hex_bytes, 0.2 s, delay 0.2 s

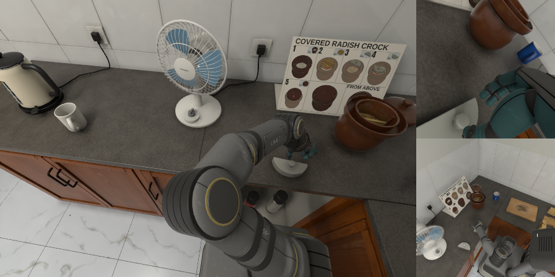R 296 552 336, 0 100 0, 98 0 17, 41, tips 13 12 105, 18 67 105, 3 66 105. Base. Camera 643, 0 80 59, 100 0 0

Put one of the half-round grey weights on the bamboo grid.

7F98008BE800800800A0F8018537F37F37DF800800805800800800800
